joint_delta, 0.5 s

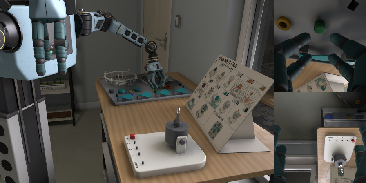R joints -12 112 42 121 -56 102 100, 342 -290 371, 0 0 -100, -57 82 0, 112, tips 19 -66 131, 19 66 131, -19 66 131, -19 -66 131. L joints 84 104 -112 91 -69 51 29, 346 556 49, 27 -21 -94, 59 81 -1, 27, tips 18 21 131, 19 -22 131, -19 -21 131, -19 21 131. Torso joints 735. Base. Camera 673 -687 483, -32 88 -34, 94 34 1

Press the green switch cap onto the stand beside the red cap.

R500501500500500500500500i500500500 L495493483493507476491501t500500500i500500500m500500500r500500500 B500500500
